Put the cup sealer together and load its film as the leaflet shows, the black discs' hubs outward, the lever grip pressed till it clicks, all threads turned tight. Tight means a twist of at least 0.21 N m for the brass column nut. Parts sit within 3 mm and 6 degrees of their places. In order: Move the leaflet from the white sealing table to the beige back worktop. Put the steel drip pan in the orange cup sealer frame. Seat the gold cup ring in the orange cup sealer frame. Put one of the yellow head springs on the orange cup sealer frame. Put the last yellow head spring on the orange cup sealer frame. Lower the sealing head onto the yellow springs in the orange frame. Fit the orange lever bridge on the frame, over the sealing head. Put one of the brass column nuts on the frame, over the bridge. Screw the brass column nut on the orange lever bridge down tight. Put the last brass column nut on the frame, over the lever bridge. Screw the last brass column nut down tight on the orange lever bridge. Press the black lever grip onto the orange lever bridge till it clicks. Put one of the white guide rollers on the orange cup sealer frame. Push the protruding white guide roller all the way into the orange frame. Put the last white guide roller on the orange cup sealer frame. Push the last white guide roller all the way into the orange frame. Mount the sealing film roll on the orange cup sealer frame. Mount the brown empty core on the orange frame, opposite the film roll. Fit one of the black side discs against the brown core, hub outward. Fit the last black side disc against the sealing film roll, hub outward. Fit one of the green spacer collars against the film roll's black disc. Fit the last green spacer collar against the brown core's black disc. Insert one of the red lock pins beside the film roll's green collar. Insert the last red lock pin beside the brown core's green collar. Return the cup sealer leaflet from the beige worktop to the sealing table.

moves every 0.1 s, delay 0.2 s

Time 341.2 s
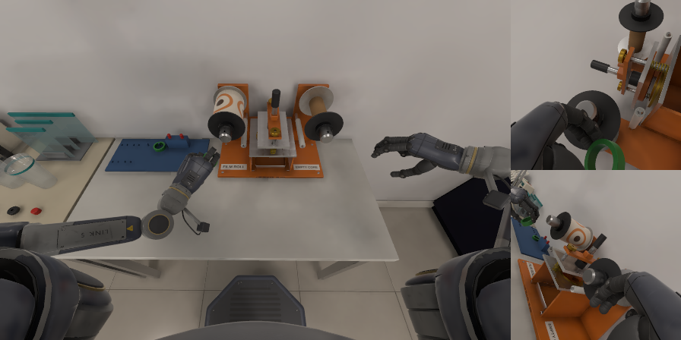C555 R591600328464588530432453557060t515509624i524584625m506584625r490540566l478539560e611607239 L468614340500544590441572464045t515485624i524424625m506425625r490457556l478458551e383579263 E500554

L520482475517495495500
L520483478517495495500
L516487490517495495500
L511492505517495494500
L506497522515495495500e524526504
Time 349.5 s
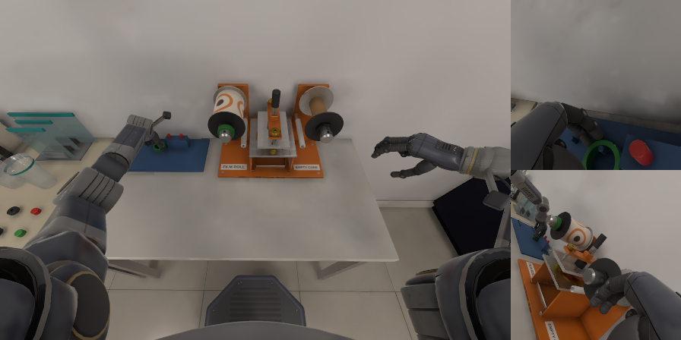C555 R591600328464588530432453557060t515509624i524584625m506584625r490540566l478539560e610607238 L393659397507599507571500429049t515486624i524421625m506421625r490460566l479461559e414590297 E500554

Lt500497500i500501500m500502500
Lt500490499i499504500m500505499r500499498l500499498
Lt501483498i499507499m500508498r500500497l501500497
Lt501483497i499508498r500500497l501499497
Lt501482497i499510498m500510497r500500497l501499497
L500497499r500500497
L500487499r500500497l500500498
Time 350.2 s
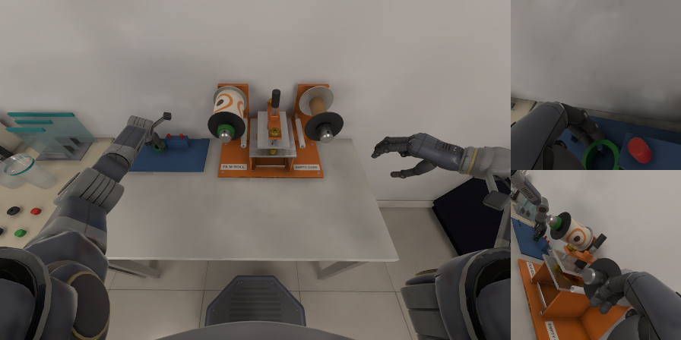C555 R591600328464588530432453557060t515509624i524584625m506584625r490540566l478539560e610607238 L393659397507599507571500429045t516484624i524424625m506423625r490460563l479460556e414590297 E500554

L501475497r500500497l500500498
L504468489502502502500
L507466481503505505500r500499498l500499498e472504473
L510466474504507507500e472506469
L514465467505509508500e474509464
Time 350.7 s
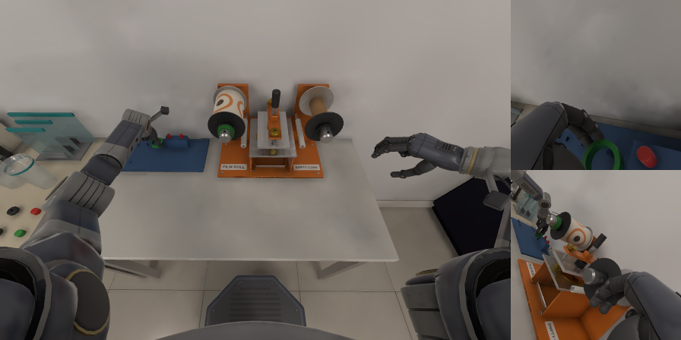C555 R591600328464588530432453557060t515509624i524584625m506584625r490540566l478539560e610607238 L394650396506599509570502428045t516484624i524424625m506424625r490460559l479460553e408590293 E500554

L516464462505511510500t501482497r499499499l500499499e477510461
L517464461505511510500e481507462
L517464461506511510500e484505464
L516464461506511510500r500499499e486503466
L516464461505511511500e488500468
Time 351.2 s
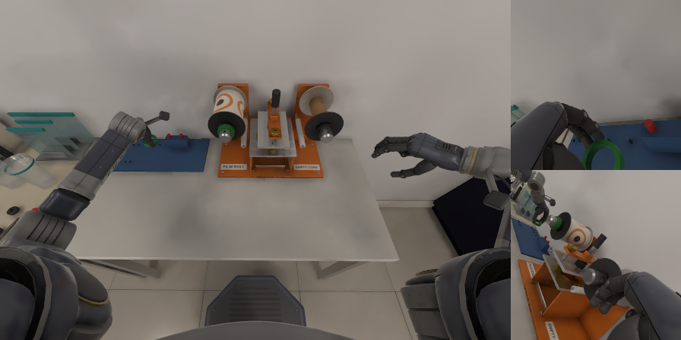C555 R591600328464588530432453557060t515509624i524584625m506584625r490540566l478539560e611607239 L401628377489597520553523418045t516484624i524424625m506424625r490458557l478458551e393595268 E500554

L516464461505511511500e489497469
L517464461506511510500e490496469
L517464461506511510500e490494470
L519465462506511511500e491492472
L523468464506512512500
